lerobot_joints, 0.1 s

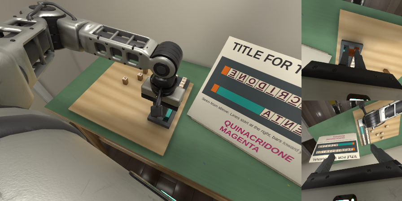R joints 142 0 -112 64 -35 98 -123, 403 28 463, 0 0 -100, 0 100 0, 110. L joints 75 46 -92 124 75 -86 84, 335 143 92, 0 0 -100, -8 100 0, 17. Torso joints 431. Base. Head 32 53. Camera 103 38 496, 51 31 -80, 52 -85 0
{"right_j1.pos": 141.8, "right_j2.pos": 0.0, "right_j3.pos": -111.8, "right_j4.pos": 63.8, "right_j5.pos": -35.5, "right_j6.pos": 98.2, "right_j7.pos": -122.7, "right_grip.pos": 100, "left_j1.pos": 74.9, "left_j2.pos": 45.6, "left_j3.pos": -91.5, "left_j4.pos": 124.4, "left_j5.pos": 74.5, "left_j6.pos": -86.2, "left_j7.pos": 84.0, "left_grip.pos": 15, "t1.pos": 431.4, "forward.pos": 0.0, "left.pos": 0.0, "turn_left.pos": 0.0, "pan.pos": 31.5, "tilt.pos": 53.4}

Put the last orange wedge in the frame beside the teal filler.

{"right_j1.pos": 141.8, "right_j2.pos": 0.0, "right_j3.pos": -111.8, "right_j4.pos": 63.7, "right_j5.pos": -35.4, "right_j6.pos": 98.2, "right_j7.pos": -122.7, "right_grip.pos": 100, "left_j1.pos": 74.5, "left_j2.pos": 42.1, "left_j3.pos": -92.1, "left_j4.pos": 122.5, "left_j5.pos": 73.6, "left_j6.pos": -85.7, "left_j7.pos": 86.2, "left_grip.pos": 9, "t1.pos": 431.1, "forward.pos": 0.0, "left.pos": 0.1, "turn_left.pos": 0.0, "pan.pos": 31.5, "tilt.pos": 53.3}
